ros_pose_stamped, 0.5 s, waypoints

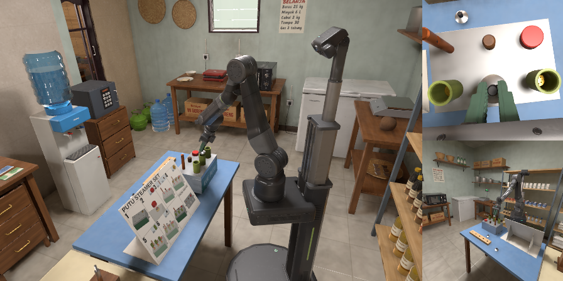R 372 -347 229, 35 -18 -92, -45 -90 0, 12. Base. Camera 368 1012 998, -3 -88 -47, -100 6 -4
pose: {position: {x: 0.3719, y: -0.3467, z: 0.2294}, orientation: {x: 0.954, y: -0.224, z: 0.195, w: 0.047}}
gripper: {position: 0.0123}
base: {forward: 0.0000, left: 0.0000, turn_left: 0.000}

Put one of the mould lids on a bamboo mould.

pose: {position: {x: 0.3726, y: -0.3477, z: 0.2104}, orientation: {x: 0.954, y: -0.224, z: 0.195, w: 0.047}}
gripper: {position: 0.0000}
base: {forward: 0.0001, left: 0.0003, turn_left: -0.001}
